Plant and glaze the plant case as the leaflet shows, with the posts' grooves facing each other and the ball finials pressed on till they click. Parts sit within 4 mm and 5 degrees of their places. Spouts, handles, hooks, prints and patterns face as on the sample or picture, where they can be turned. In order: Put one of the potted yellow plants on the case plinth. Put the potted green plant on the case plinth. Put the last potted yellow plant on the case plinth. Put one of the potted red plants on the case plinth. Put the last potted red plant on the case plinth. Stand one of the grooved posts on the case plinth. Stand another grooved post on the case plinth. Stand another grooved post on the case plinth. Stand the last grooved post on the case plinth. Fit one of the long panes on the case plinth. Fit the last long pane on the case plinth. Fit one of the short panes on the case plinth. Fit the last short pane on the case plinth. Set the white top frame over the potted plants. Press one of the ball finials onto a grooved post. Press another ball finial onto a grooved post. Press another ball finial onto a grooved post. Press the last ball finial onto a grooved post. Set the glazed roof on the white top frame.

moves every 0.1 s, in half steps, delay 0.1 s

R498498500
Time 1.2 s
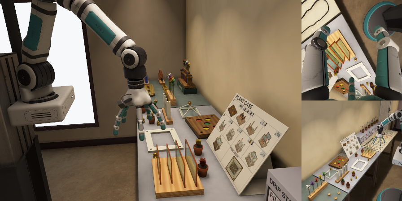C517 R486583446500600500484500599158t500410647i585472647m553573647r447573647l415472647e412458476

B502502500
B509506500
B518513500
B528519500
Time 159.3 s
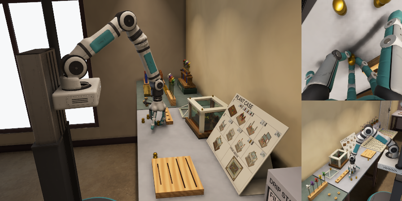C517 R507643589500600500600500498017t500484648i611464631m510513648r490514648l387463629e468488567

R502484499t500526481i494502505m486481484r514481484l506502505
R506458499i494502504l506502505
R526434502t500522484i494502504m487483486r512484487l506502505
R552422504t500517489i494502504m490487490r510487491l506502505
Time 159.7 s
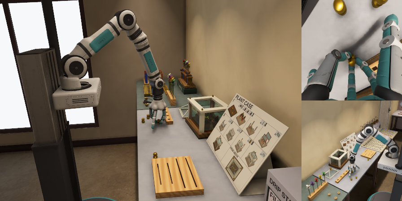C517 R508639589500600500600500498015t500486646i604466637m509513647r490513646l393465634e467486566

R573418505t500520487i493502504m489485488r511485489l506502504
R579418504t500522485i493502504m488483486r512483487l506502504
R579418506t500524483i493502504m486481485r514482485l506502504
R579418506i493502504l506502504
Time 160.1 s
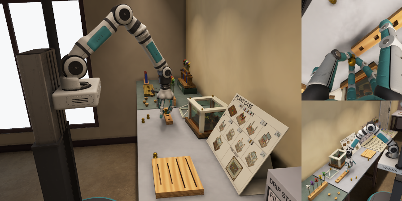C517 R522623590500600500600500498015t500486646i596469641m509513646r490513646l401468640e464480562

R579422506
R581424506
R585430507
R589434506
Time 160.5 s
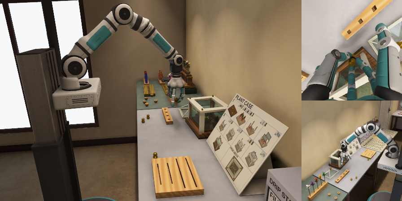C517 R539606592500600500600500498015t500486646i590471645m509513646r490513646l406470644e466480559

R581444506
R563458504
R537476500
R515488499
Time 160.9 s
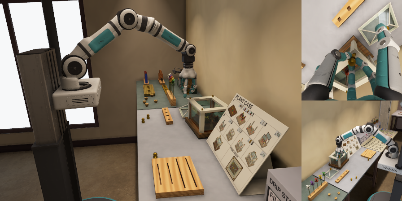C517 R557594594499600500600501498015t500486646i590471645m509513646r490513646l407470644e471487559

hold
hold
hold
R499506498
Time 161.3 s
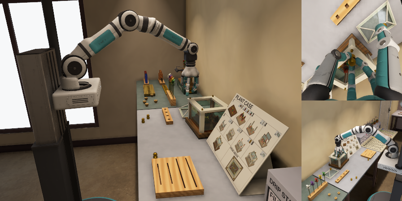C517 R559593594500600500600500498015t500486646i590471645m509513646r490513646l407470644e472488559

R497520497
R496530499
R496532499
R496524499
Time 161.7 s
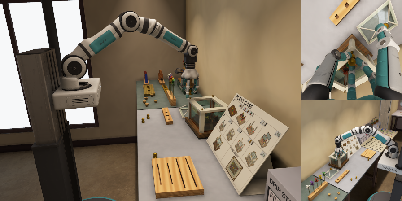C517 R558597594500600500600500498015t500486646i590471645m509513646r490513646l407470644e473490560

R497518497
R499510498t500522485m487483487r512483487
R499504498t500517490i499501500m490487491r510487491
hold
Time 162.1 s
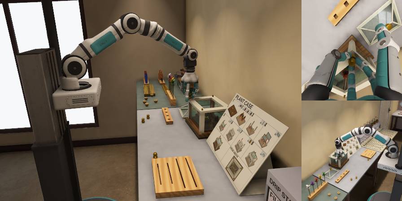C517 R558602594500600500600500498015t500486646i590471645m509513646r490513646l407470644e474492560

hold
Rt500518489
R499504498t500525483i501499500m486481485r514482486l499500499
R499516498t500526481m485480484r514481484
